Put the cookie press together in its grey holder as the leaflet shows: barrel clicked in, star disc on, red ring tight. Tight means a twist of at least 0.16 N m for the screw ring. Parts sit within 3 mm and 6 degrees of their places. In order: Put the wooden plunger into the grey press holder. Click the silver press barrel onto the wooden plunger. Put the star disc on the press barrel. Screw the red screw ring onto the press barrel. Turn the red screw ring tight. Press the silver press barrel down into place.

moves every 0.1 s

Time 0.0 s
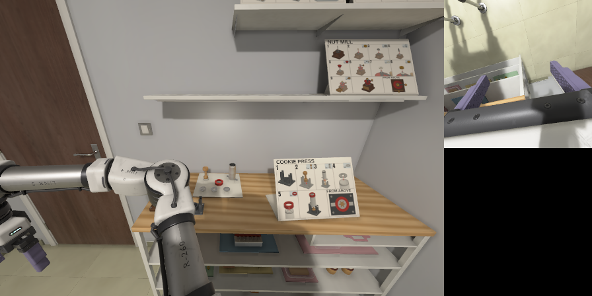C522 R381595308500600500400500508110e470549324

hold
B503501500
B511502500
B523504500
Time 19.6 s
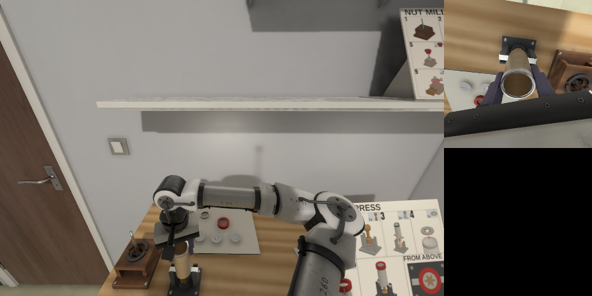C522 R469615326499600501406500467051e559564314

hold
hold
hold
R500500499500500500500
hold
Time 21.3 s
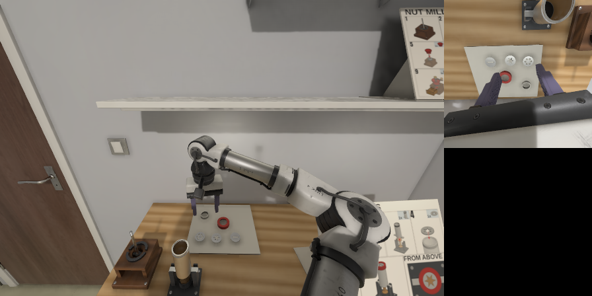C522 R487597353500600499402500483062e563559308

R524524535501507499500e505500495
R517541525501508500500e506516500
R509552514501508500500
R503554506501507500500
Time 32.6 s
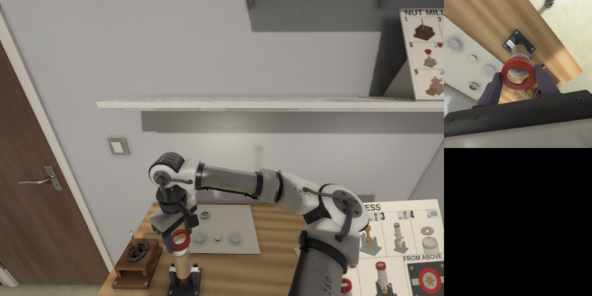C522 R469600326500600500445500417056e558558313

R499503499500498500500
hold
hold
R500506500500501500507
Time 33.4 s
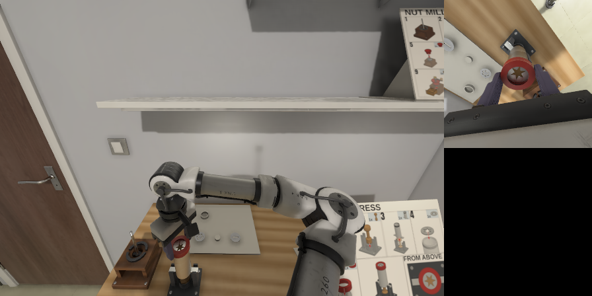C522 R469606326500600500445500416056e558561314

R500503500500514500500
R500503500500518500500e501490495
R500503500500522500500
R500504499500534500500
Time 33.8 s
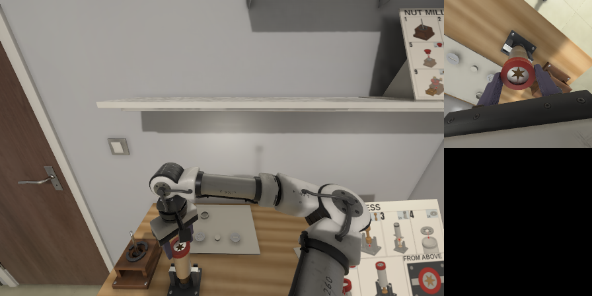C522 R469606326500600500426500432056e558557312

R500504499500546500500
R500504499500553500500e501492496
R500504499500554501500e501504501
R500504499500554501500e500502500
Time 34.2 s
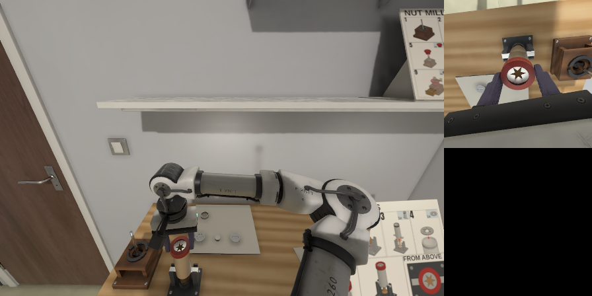C522 R469606326500600501400500498056e558553310

R500504499500554500500e500501500
R500504499499555500500e499500500
R500504499500555501500e500505502
R500504499500554500500e499499500
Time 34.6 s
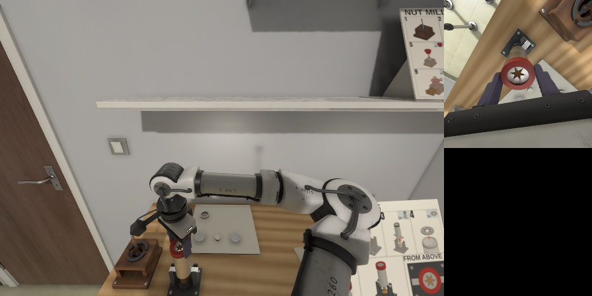C522 R469606326500600500428500570056e558553310

R499505500500554500500e500501501
R500505500500555500500e500501500
R500505500500555501500e501504501
R500505500500554501500e501499498
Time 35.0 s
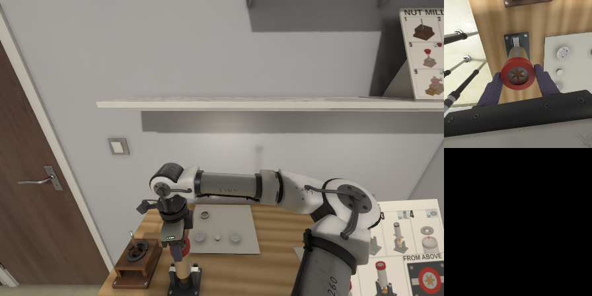C522 R469606326500600500499500600056e558553310

R499505500500554500500e500501501
R500505500500555500500e499506503
R500505500500555500500e500502501
R500505500500554500500e500504502
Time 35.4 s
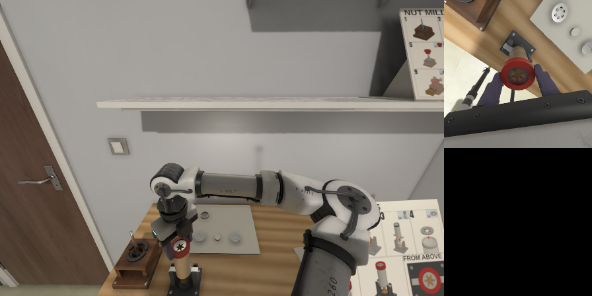C522 R469606326500600500571500571056e558553310

R500505500500554500500e501499499
R500505500500554500500e500502501
R500506500500555500500e500502501
R500506500500555500500e500504502
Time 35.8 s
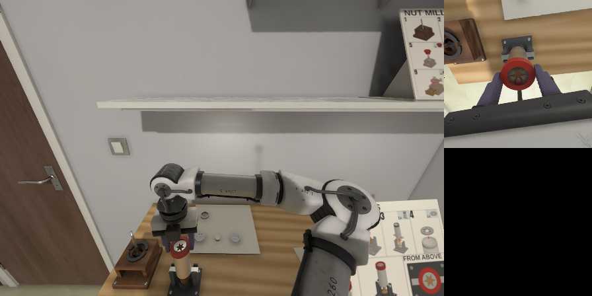C522 R469607326500600500600500500056e558553310

R500506500500554500500e501499499
R500506500500554500500e501501500
R500506500500555500510e500500500
R500506500499555500507e500501501
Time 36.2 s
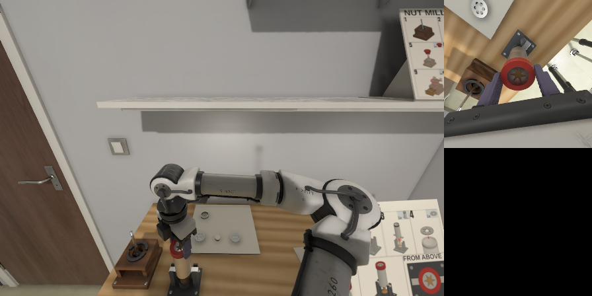C522 R469607326500600501570501428056e558552310

R500506500499551500500e499495498
R500506500500532500500
R500505500500512500500
hold
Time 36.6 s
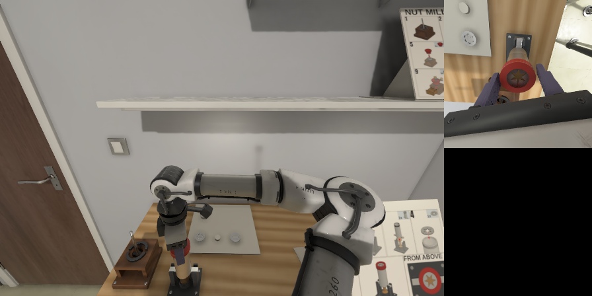C522 R469608326500600500529500404063e558550309

hold
hold
hold
R500500500500477500500
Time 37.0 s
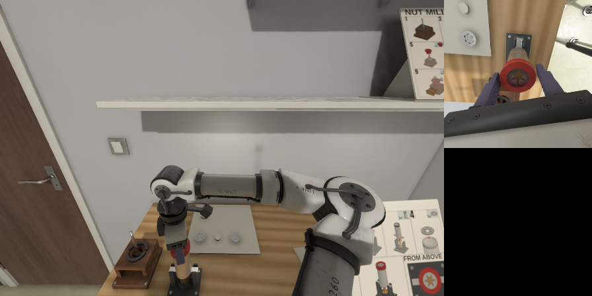C522 R469608326500600500532500405063e558551309

R500500500500454500500
R500500500500445500500e499528513
R500499500500444499500
R500499500500444499500
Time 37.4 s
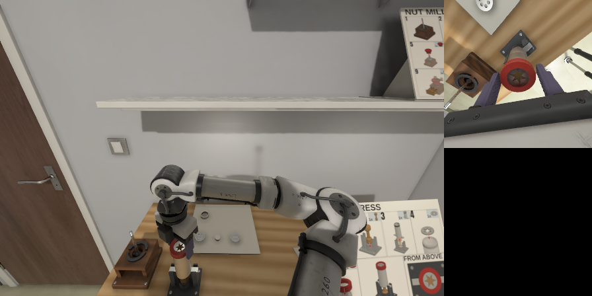C522 R469607326500600500590500457063e558560313

R500500500500444500500e499510504
R500500500500444500500e500503501
R500499500500444500500e500497499
R500499500499443500500e499501501
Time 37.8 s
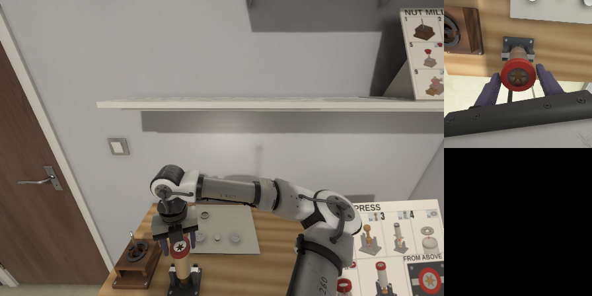C522 R469607326500600500593500537063e558563315

R500499500500443500500e499500500
R500500500500444500500e499502501
R500499500500444500500e500498499
R500499500500444500500e500495498
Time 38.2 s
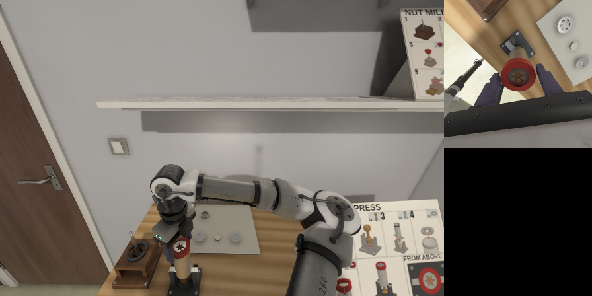C522 R469607326500600500535500594063e558563315

R500499500500444500500e500498499
R500500500500444500500e500500500
R500500500499443500500e499502501
R500499500500443500500e499500500
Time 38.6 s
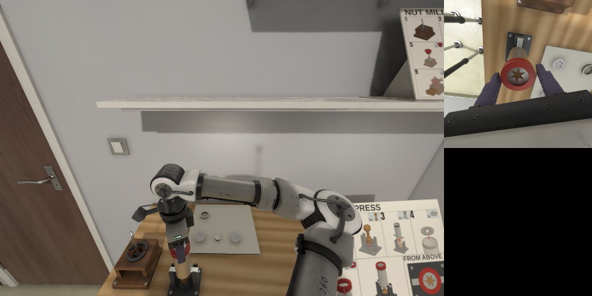C522 R469607326500600500454500589063e558563315

R500499500500444500500e499502501
R500499500500444500500e500497499
R500499500500444500500e499502501
R500499500500444499500e500498500
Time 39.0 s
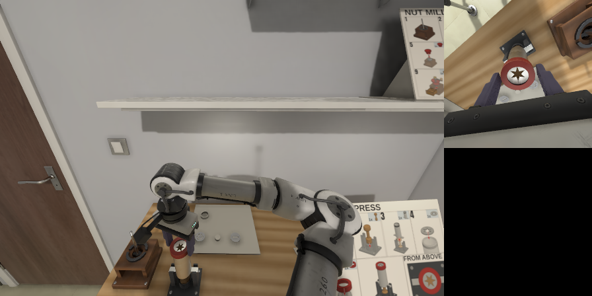C522 R469606326500600500404499527063e558563315

R500500500500444499500e499498500
R500500500499444500500e500495498
R500499500499443500497e500502501
R500499500500443500500e500500500
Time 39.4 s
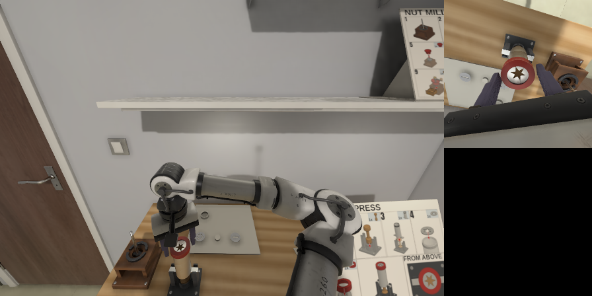C522 R469606326500600500415500447063e558563315

R500500500500449500500
R500500500500475500500
R500501500500502500500
R500503500500516499497
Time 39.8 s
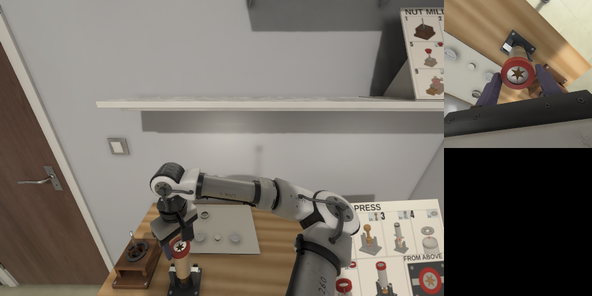C522 R469606326500600500432500427057e558564315

R500503500500522500500
R500502500500534500497e502483492
R500501499500546500500e502483492
R500501499500552500500
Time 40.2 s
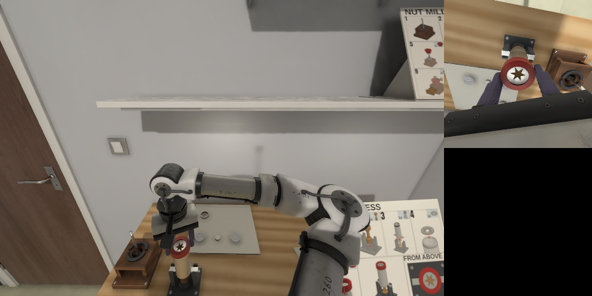C522 R469607326500600500404500473056e558558313

R500501499500554500500
R500502499500554500500e500483492
R500502499500554500500e499497499
R500502499500554500500e500500500
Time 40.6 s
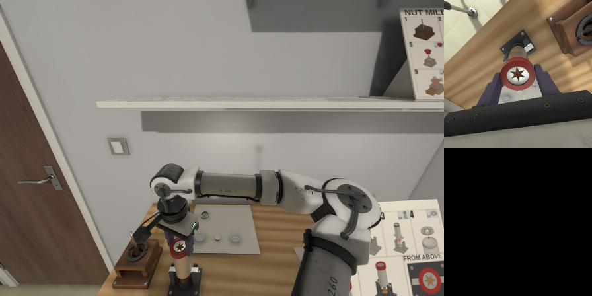C522 R469607326500600500413500550056e558552310

R499502499500554500500e501504502
R499502499500554500500e500504502
R499502499500553500500e499505503
R499502499501553500500e500499500
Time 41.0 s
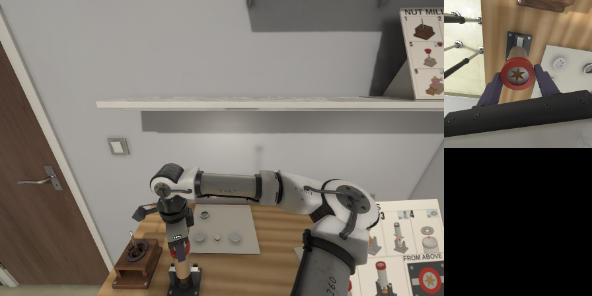C522 R469607326500600500474500597056e558553310

R499503499501554500500e501500500
R499503500500554501500e501504501
R499503500500554501500e501502500
R499503500500554500500e500501501
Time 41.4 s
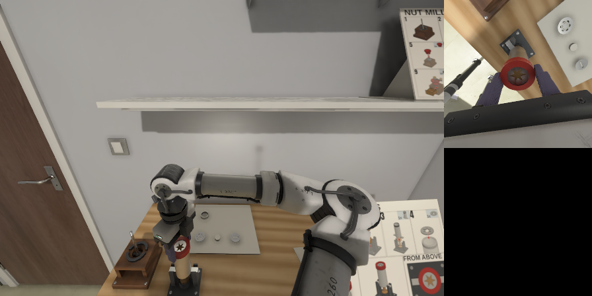C522 R469607326500600500551500586056e558553310

R499503500500554500500e499499500
R499503500501554500500e500505502
R499503500501554500500e500500500
R499503500500553500500e500502501
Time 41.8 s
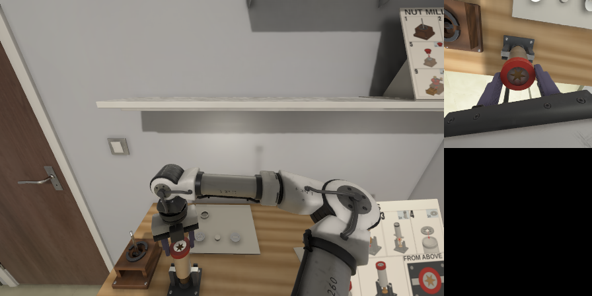C522 R469607326500600500597500524057e558553310

R499503500500554500500e499496499
R500503500500554500500e500502501
R500503500500554500500e500501501
R500504500500554500500e500504502
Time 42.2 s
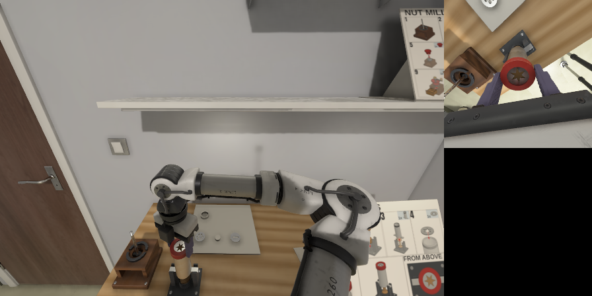C522 R469607326500600500585500448056e558553310

R500504500500554500507e500495497
R500504500500553500500e500499499
R500504500500550500500e500497498
R500504500500532500500e500496498
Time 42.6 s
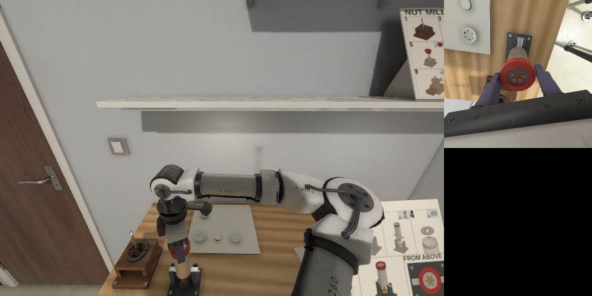C522 R469608326500600500528500404063e558551309

R500503500500512500500e500497499
hold
hold
hold
hold
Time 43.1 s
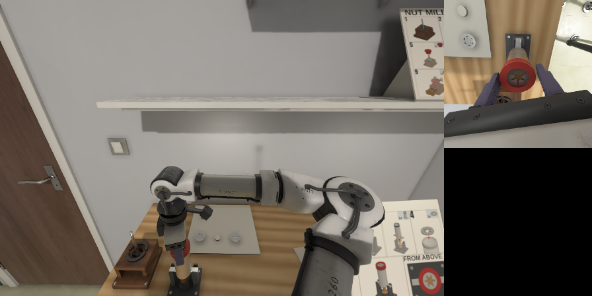C522 R469609326500600500524500403063e558551309

R500499500500479500500
R500499500500457500500
R500499500500448500500e500527512
R500500500500447500500
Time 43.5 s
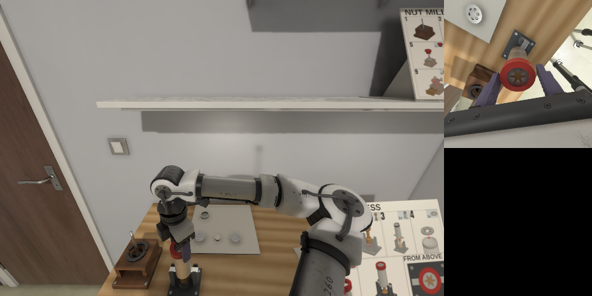C522 R469608326500600500574500433063e558557312

R500500500500447500500
R500499500500447500500e498513506
R500499500500448500500e500505502
R500499500500448500500e499499500
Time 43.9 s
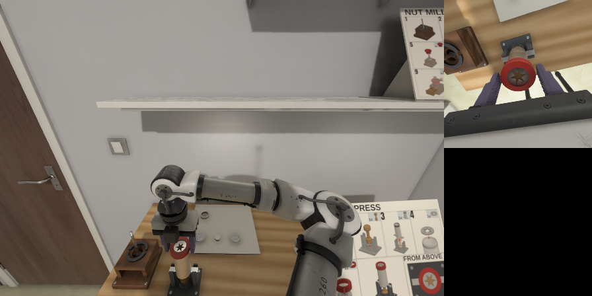C522 R469608326500600500600500504063e558564315

R500500500500447500500e499499500
R500500500500447500500e500497499
R500500500500447500500e500498499
R500499500500448500500e500498499
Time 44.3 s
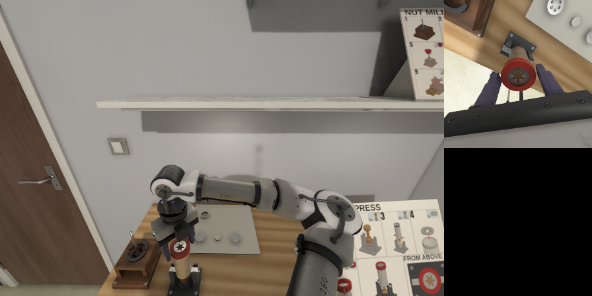C522 R469607326500600500568500573063e558563315

R500499500500448500500e499502501
R500499500500447500500e500499500
R500499500500447500500e500500500
R500499500500447500500e499497499
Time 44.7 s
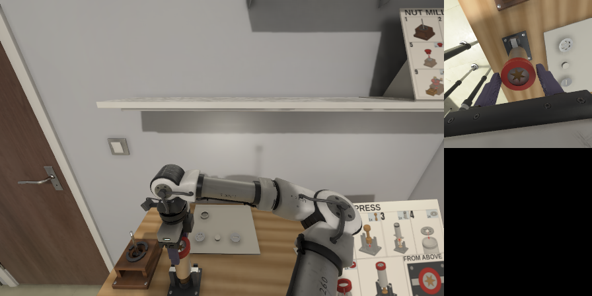C522 R469607326500600500507500600063e558563315

R500500500500447500500e500501500
R500500500500448500500e500498499
R500499500500448500500e498501501
R500499500500447499500e500498500
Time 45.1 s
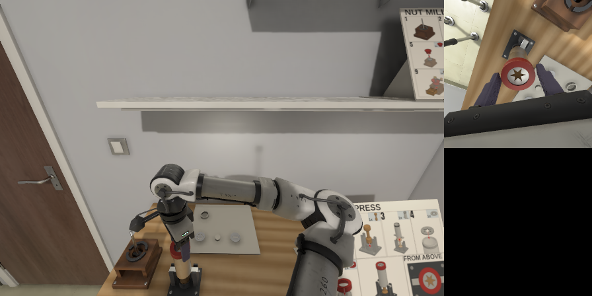C522 R469607326500600500428500570063e558563315

R500500500500447500500e499500500
R500500500499447500500e500498499
R500499500499447500500e500502501
R500499500500448500500e501498499
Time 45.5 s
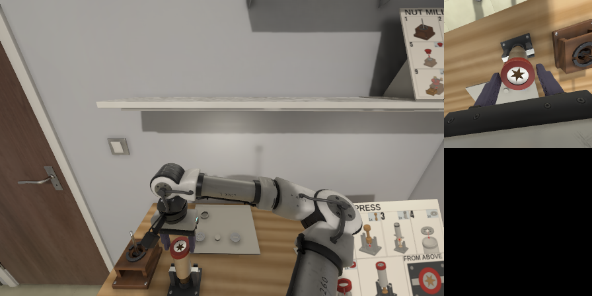C522 R469606326500600500400500499063e558563315

R500499500500448500500e500500500
R501499500500447499497e499503502
R500499500500447500500e498509504
R500500500500452500500
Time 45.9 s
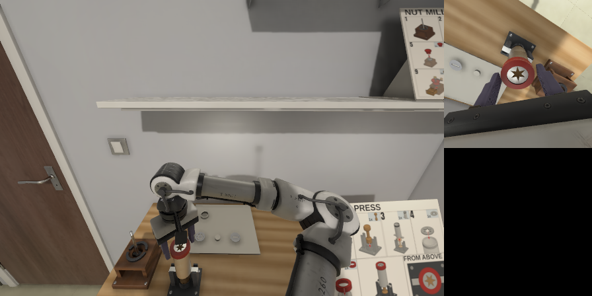C522 R469606326500600500429500430063e558564315

R500501500500477500500e500500500
R500502500500503500497e502481492
R500502500500516499500e502479492
R500503500500521500497
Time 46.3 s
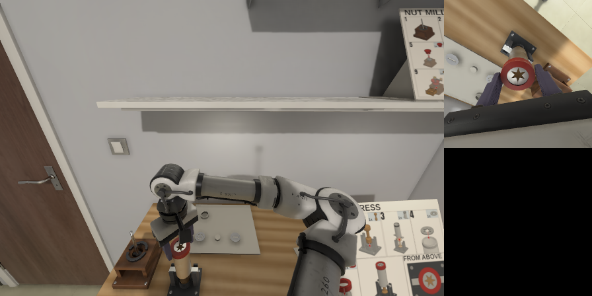C522 R469607326500600500427500432057e558561314

R500502500500534500500
R500502500500547500497e502486493
R500502500500553500500
R500502500500554500500e500485493
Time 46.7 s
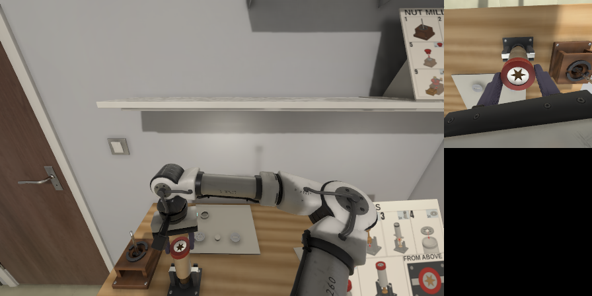C522 R469607326500600500400500492056e558554311

R500502500500554500500e500496498
R500503500501554500500e500500500
R500503500501555500500e500505502
R500503500500555500500e500499499
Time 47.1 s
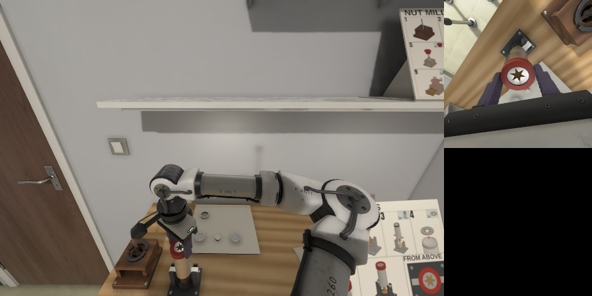C522 R469607326500600500424500565056e558553310

R500503500500554500500e500502501
R500503500500554500500e500501501
R500503500500554500500e502503501
R500503500500555500500e501499499
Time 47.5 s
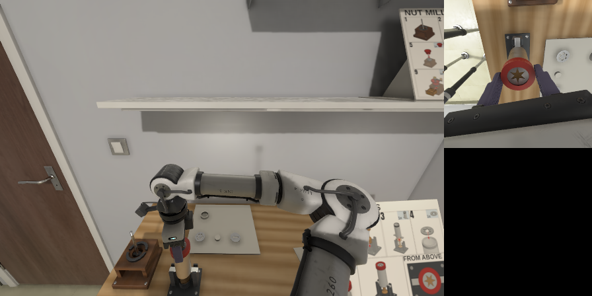C522 R469607326500600500493500600056e558553310

R500503500501555500500e501502500
R500504500501554500500e501505502
R500504500500554500500e501501500
R500504500500554500500e500500500
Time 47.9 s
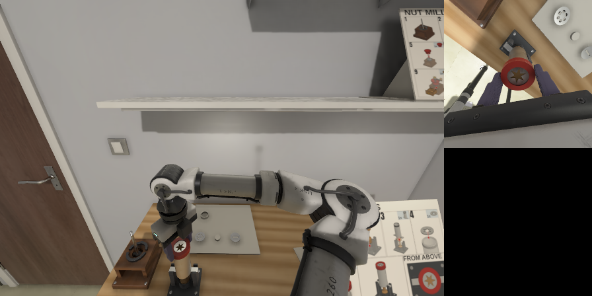C522 R469607326500600500566500575056e558553310

R500504499500554500500e501500499
R500504499500554500500e501506502
R500504499500555500500e500500500
R500504499500555500500e500502501
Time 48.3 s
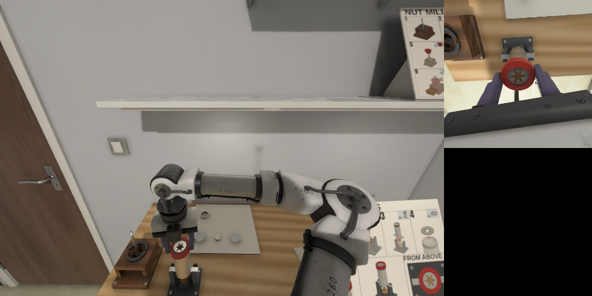C522 R469607326500600500600500505056e558553310

R500504499500554500500e500498499
R500504499500554500500e500502501
R500505499500554500500e500502501
R500505499500554500507e500505502
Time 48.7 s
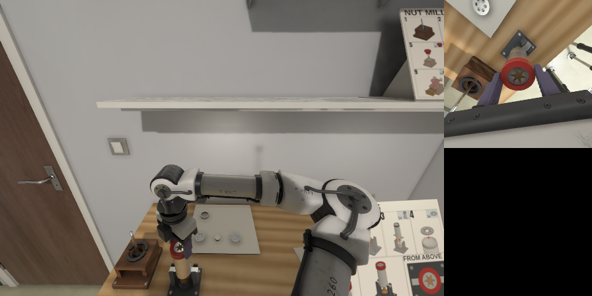C522 R469607326500600500574500433056e558553310

R499505499500555500500e500495498
R499505499500551500500e499485493
R500505499500532500500
R500504500499512500500
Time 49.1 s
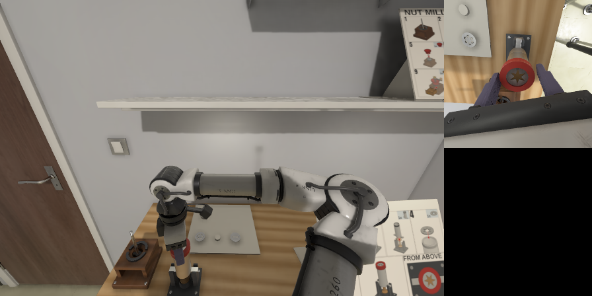C522 R469608326500600500525500403063e558548308

hold
R500500500
hold
hold
hold
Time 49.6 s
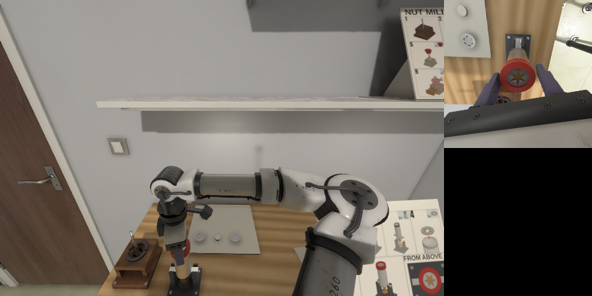C522 R469609326500600500525500403063e558548308

R500499500500478500500
R500499500500455500500
R500500500500446500500e501528513
R500500500500445500500
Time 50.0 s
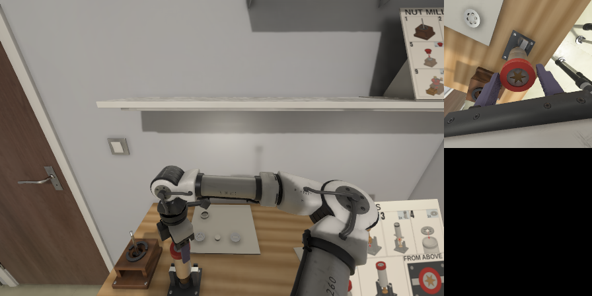C522 R469608326500600500569500428063e558555311

R500499500500445500500
R500499500500445500500
R500499500500445500500e497510505
R500500500500445500500e499502501
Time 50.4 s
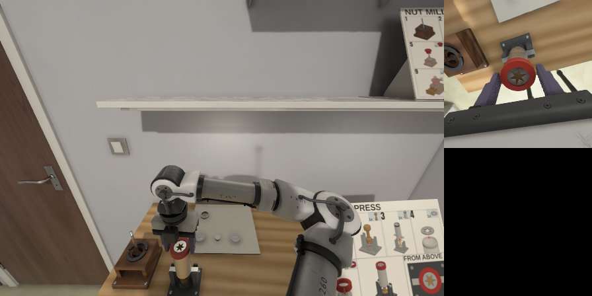C522 R469608326500600500600500501063e558564315

R500499500500445500500e500495498
R500499500500445500500e499499500
R500499500500445500500e499499500
R500500500500445500500e499502501
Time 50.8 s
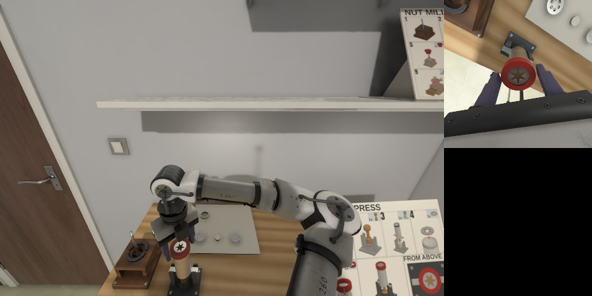C522 R469608326500600500568500573063e558563315

R500500500500445500500e500498499
R500499500500444500500e499502501
R500499500500445500500e500498499
R500499500500445500500e499502501
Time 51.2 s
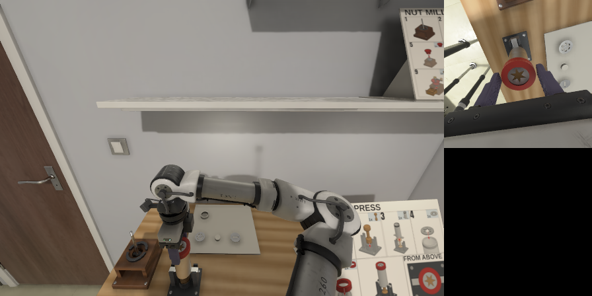C522 R469607326500600500494500600063e558563315

R500499500500445499500e498499501
R500499500499445500500e499501501
R500500500499445500500e500498499
R500500500500445500500e501496498
